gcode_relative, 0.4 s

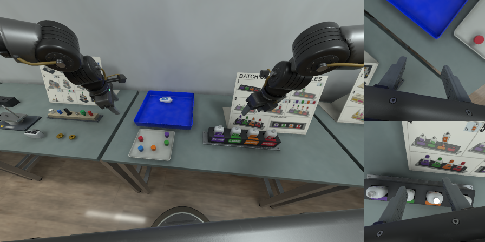R 497 -338 183, 33 -6 -94, 16 -98 12, 62. L 575 263 183, 34 0 -94, -92 -20 -34, 62. Base. Camera 130 -5 544, 67 -5 -74, -7 -100 0

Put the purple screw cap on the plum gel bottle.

M100 (base) -27.2 -3.0 13.1
